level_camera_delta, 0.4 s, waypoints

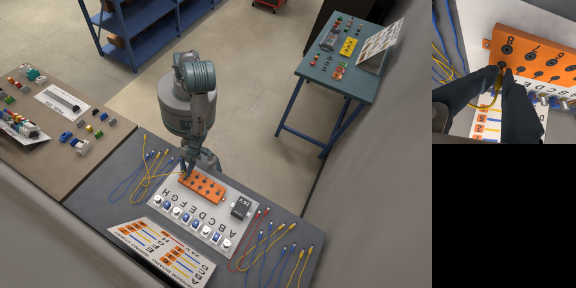R -89 1176 578, -23 87 -44, 85 -4 -52, 12. Base. Camera 1254, 4 84 55, 100 -5 0

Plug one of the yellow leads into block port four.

R500510500500500500488 B500500500
